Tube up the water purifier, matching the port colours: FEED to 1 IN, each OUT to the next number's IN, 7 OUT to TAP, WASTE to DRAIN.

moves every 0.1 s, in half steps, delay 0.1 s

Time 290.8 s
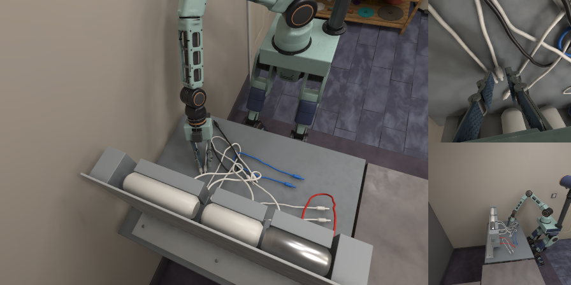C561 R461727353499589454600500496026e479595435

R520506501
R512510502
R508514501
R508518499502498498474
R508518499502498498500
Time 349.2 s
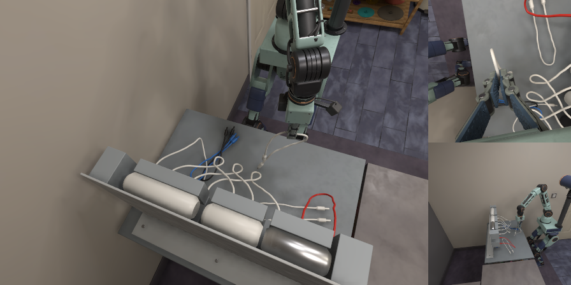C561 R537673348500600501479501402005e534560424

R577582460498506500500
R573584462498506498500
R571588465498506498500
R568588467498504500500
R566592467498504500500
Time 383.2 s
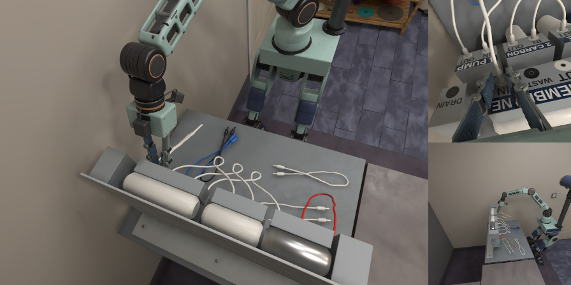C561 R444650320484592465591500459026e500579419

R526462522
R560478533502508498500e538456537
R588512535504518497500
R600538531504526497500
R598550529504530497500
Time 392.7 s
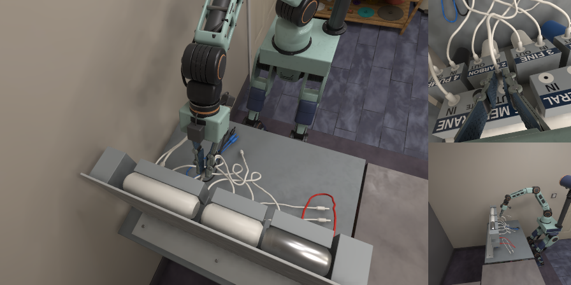C561 R474650313484593466591500458013e517569418

R494498487
R494498489
R495500491
hold
hold
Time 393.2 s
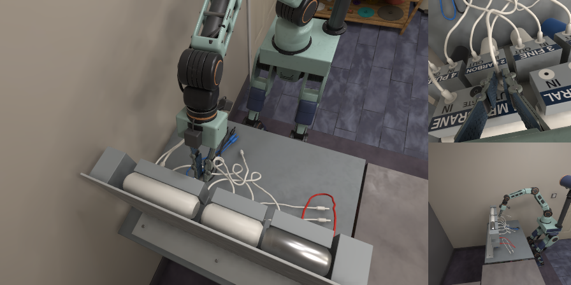C561 R473650311485593466591500458013e515571415

R494500487
R491500479
R487500472
R485502468
R482500462
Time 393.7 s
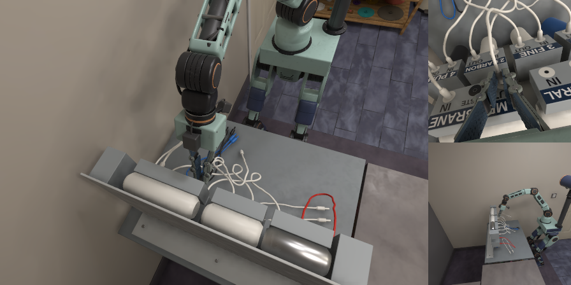C561 R472650310485593468591500458013e514573413

R479502457
R479502457
R482502464
R491500481
R495500493
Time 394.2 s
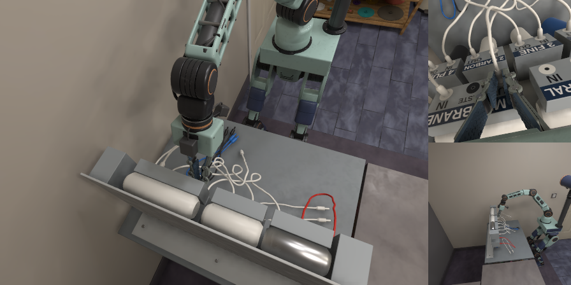C561 R471650307486594469591500458013e513576409

R500500502
R501500508
R501500506
R500500502500500500513
R498500500
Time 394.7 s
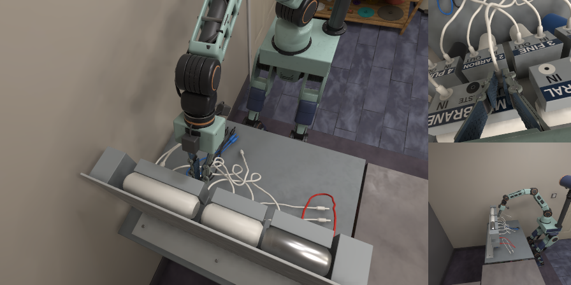C561 R471650308484592465591500458013e515573413

hold
hold
hold
hold
R508478513
R517462530500502498500
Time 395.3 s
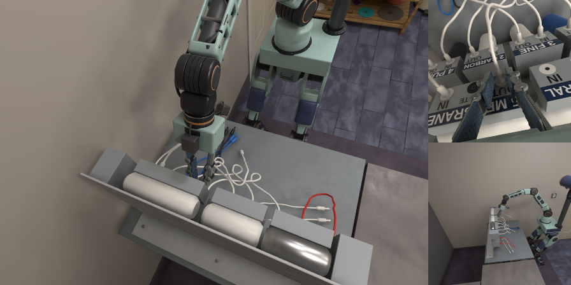C561 R471650308484593465591500458026e514573413

R530474552499516492500
R538504565498530484500
R540522565495540479500
R538530559494544475500
R535536553496546472500
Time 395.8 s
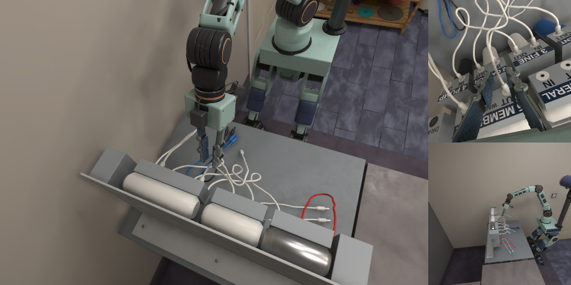C561 R479647321487593465580490441026e523564424

R532538550498548472500
R529538546498550472500
R527538544498548472500
R525536543500548472500
R523536541500548474500
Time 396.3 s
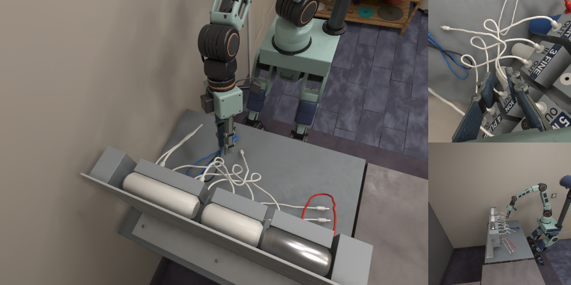C561 R487657334494594466546472416026e529559432

R522538539500548474500
R518540540502548473500
R516542540504548471500e493500509
R514542538504548473500e491500507
R512542537504548473500
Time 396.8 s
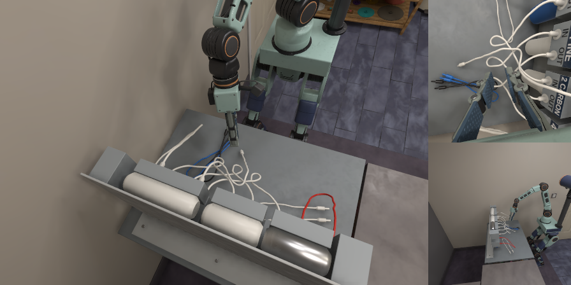C561 R494668346504594466490467406026e531558435

R510546535504548473500
R503548534506548475500
R499550535508548474500
R497552531508548474500
R492556530508548474500
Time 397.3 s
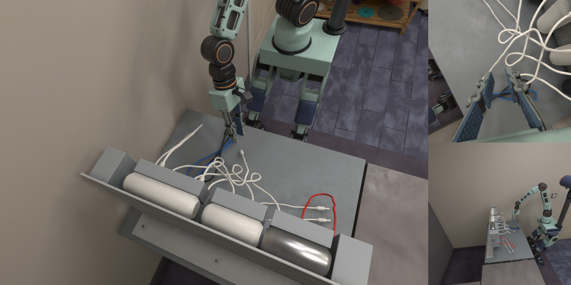C561 R496681356512594467441480421026e527560434

R490558528508546474500
R488564528510546474500
R490566524510546476500
R493572519511544478500
R498576512509536482500
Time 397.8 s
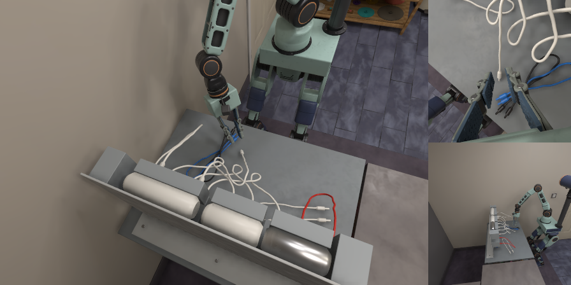C561 R493698363520593468411504455026e515566429

R503574506506524489500
R506564499503512495500
R508546497e466528491
R506524497500500500500
hold
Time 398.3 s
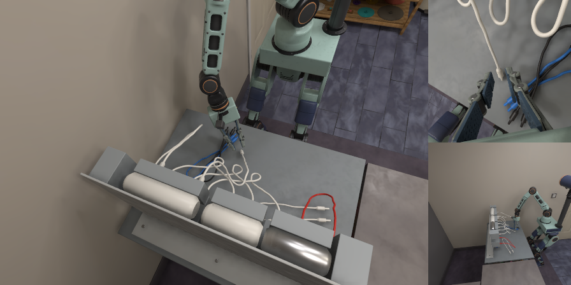C561 R494716365523592469405515474026e503575423

hold
hold
R508524497502502502500
R515548494502504502500
R515548492
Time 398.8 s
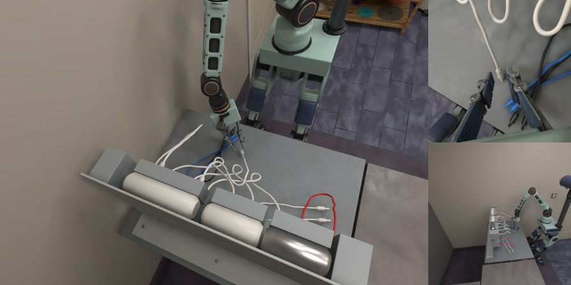C561 R494717364523592469404515474026e501577422

R507534495
R504520497500500500500
R502512498
hold
hold
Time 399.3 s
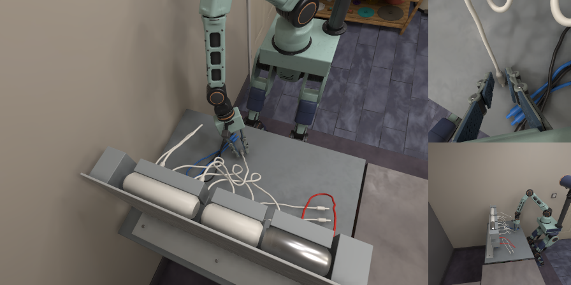C561 R497727363522593469404515476026e496583419

R500500500500500500474
hold
hold
hold
hold
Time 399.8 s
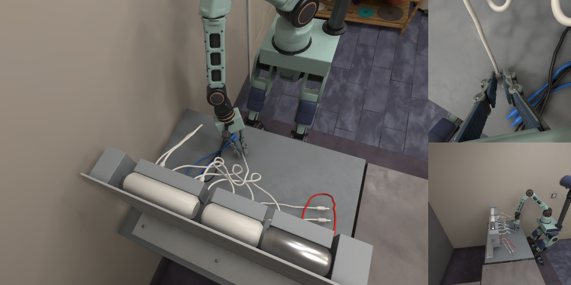C561 R497728363522593469404515476014e496583419

hold
hold
hold
R496472503
R491442505500498502500
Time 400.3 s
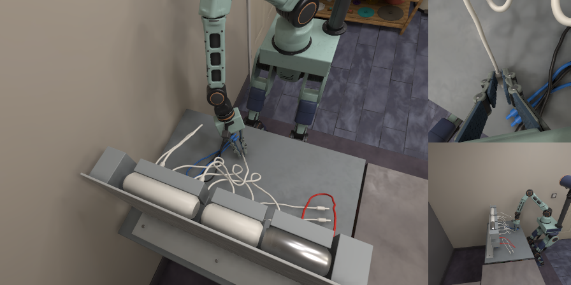C561 R497728363522593469404515476012e496583419

R491418497497488507500
R492408485494476511500
R497418478493464517500
R500428472490454524500
R503438469490450526500
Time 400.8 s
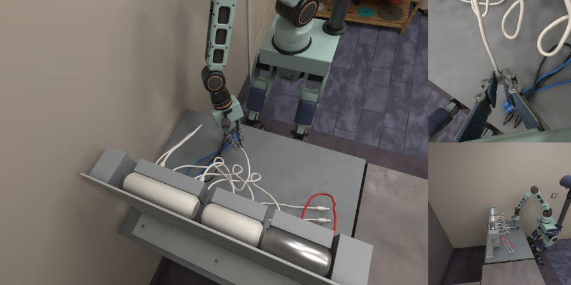C561 R495709361520593469407508464012e511570424

R501442469490448526500
R503446469490446526500
R503448469490446526500
R505450467492448528500
R505454467494448527500
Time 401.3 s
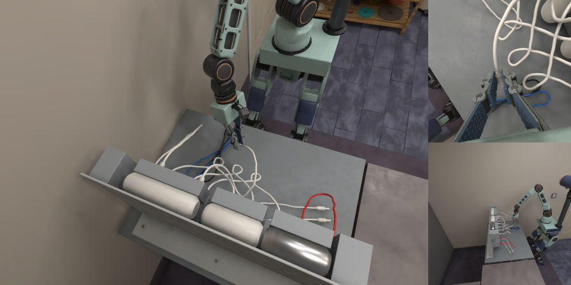C561 R496691352511594468441480422012e521563428

R505454469494448527500
R503454469494448527500
R504456471496448527500
R505454469498446529500
R503454469498448529500e511494508
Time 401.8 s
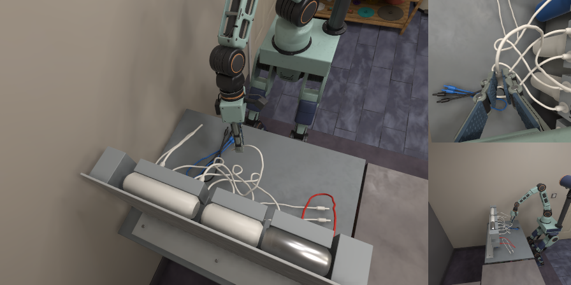C561 R497680345504594467487467406012e528560430

R505454469498448529500
R503454469500450526500
R505452467500450526500
R505452467502448528500
R505452467502448528500
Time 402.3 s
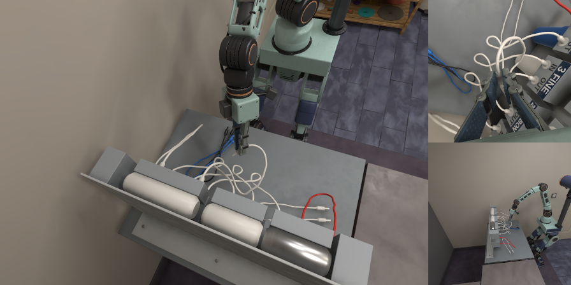C561 R498665335495594466547472416013e531559431

R504450461502448528500
R503448457505450530500
R502448449506452527500
R499452439506456523500
R490470425502472516500
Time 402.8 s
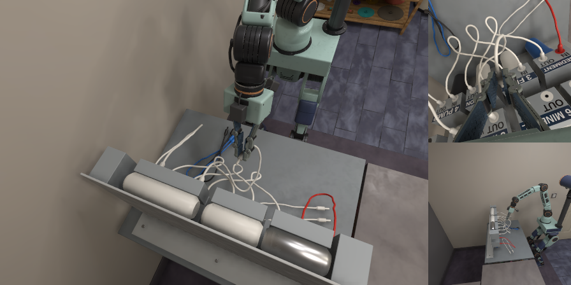C561 R499651324486593465586493449013e532560429

R483494418
R481516432
R483526458
R491516481
hold
